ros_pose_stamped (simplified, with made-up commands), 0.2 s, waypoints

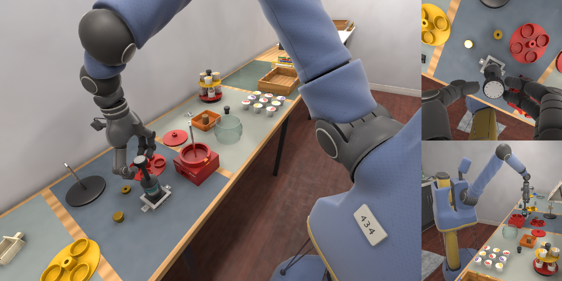R 632 -358 183, 0 -1 -100, -37 -93 1, 44, tips 0 -34 159, 15 32 160, -15 32 160. Base. Camera 465 77 579, -9 -77 -63, -98 18 -8
pose: {position: {x: 0.6319, y: -0.3580, z: 0.1828}, orientation: {x: 0.982, y: -0.190, z: -0.001, w: 0.003}}
gripper: {position: 0.0438}
thumb: {thumb_x: 0.0000, thumb_y: -0.0340, thumb_z: 0.1586}
index: {index_x: 0.0152, index_y: 0.0321, index_z: 0.1601}
middle: {middle_x: -0.0152, middle_y: 0.0325, middle_z: 0.1601}
base: {forward: 0.0000, left: 0.0000, turn_left: 0.000}

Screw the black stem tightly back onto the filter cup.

pose: {position: {x: 0.6307, y: -0.3583, z: 0.1826}, orientation: {x: 1.000, y: -0.021, z: 0.000, w: 0.003}}
gripper: {position: 0.0443}
thumb: {thumb_x: 0.0000, thumb_y: -0.0339, thumb_z: 0.1586}
index: {index_x: 0.0152, index_y: 0.0322, index_z: 0.1601}
middle: {middle_x: -0.0152, middle_y: 0.0326, middle_z: 0.1600}
